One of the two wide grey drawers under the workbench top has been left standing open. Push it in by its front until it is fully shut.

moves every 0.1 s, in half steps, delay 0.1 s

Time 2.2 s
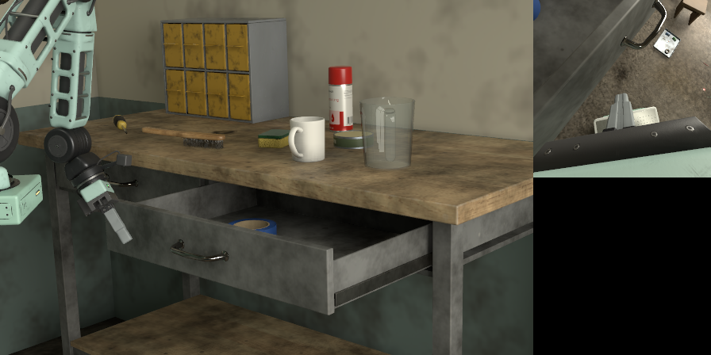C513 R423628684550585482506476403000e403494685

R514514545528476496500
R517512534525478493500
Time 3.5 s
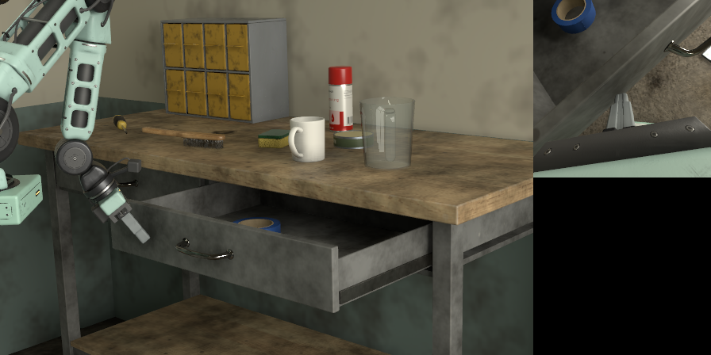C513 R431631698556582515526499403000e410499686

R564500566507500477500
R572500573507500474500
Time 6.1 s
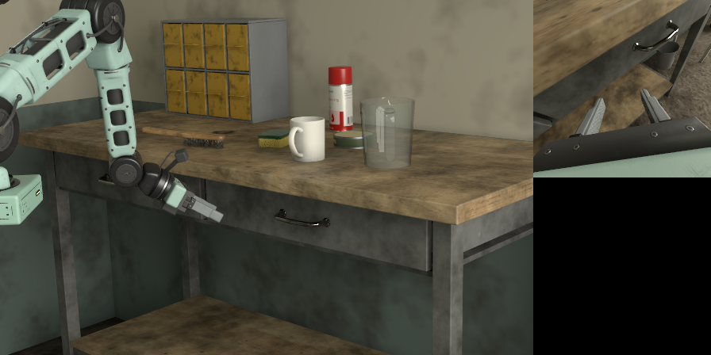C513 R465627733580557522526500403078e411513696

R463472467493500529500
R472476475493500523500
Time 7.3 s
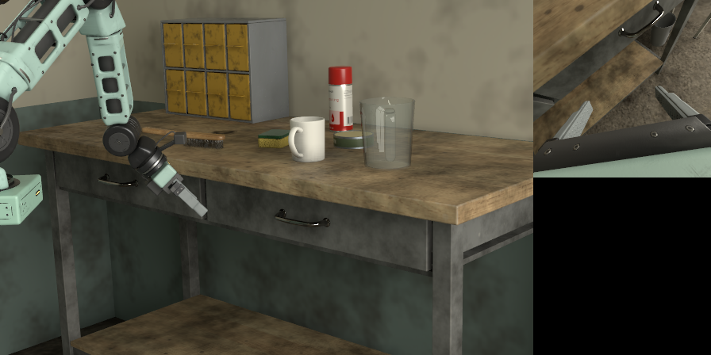C513 R457621725565574518526500404110e410498686

hold
hold
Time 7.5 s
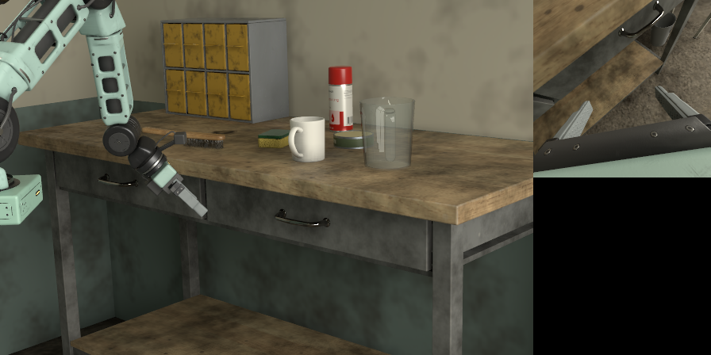C513 R457621725565574518526500404110e410498686

done
